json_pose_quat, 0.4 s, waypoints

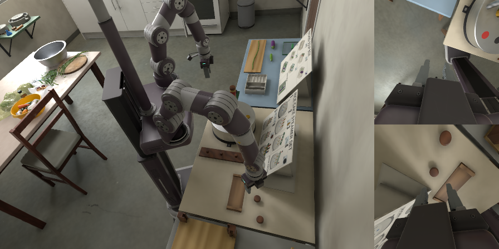R 337 -404 104, -1 1 -100, -95 -31 1, 48. L 291 304 228, 0 -1 -100, -32 -95 1, 36. Base. Camera 182 -858 1116, -6 67 -74, 97 -14 -21
{"right": {"position": [0.337, -0.404, 0.104], "rotation": [0.002, -0.808, 0.589, 0.007], "gripper": 0.048}, "left": {"position": [0.291, 0.304, 0.228], "rotation": [0.003, 0.987, -0.160, 0.000], "gripper": 0.036}, "base": [0.000, 0.000, 0.000]}

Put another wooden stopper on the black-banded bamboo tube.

{"right": {"position": [0.345, -0.427, 0.067], "rotation": [-0.001, -0.799, 0.602, 0.003]}, "left": {"position": [0.292, 0.304, 0.228]}}
